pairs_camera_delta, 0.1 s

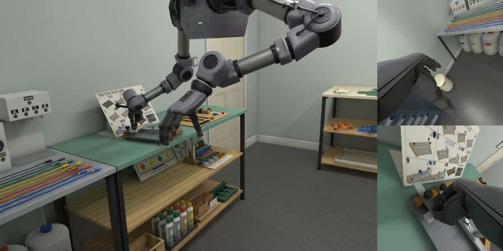R -325 8 1824, 3 97 25, -1 -25 97, 16, tips 15 32 124, 22 61 125, 5 64 125, -12 43 56, -28 40 51. L -19 31 903, 4 97 26, 91 -14 39, 96, tips 15 12 123, 26 -105 124, 5 -106 125, -16 -106 122, -40 -102 103. Base. Camera 541, -4 -97 -26

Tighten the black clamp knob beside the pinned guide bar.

R: position x=+3 y=-1 z=+1 rotation rx=+1.5 ry=+24.8 rz=+5.7 grip=-15 thumb thumb_x=+0 thumb_y=+17 thumb_z=-6 index index_x=-1 index_y=-8 index_z=-3 middle middle_x=+0 middle_y=-11 middle_z=-5 ring ring_x=+0 ring_y=+0 ring_z=+0 little little_x=+0 little_y=+0 little_z=+0 | L: position x=+1 y=+0 z=+1 rotation rx=+0.2 ry=+0.0 rz=-0.1 | base forward=+0 left=+0 turn_left=+0.0
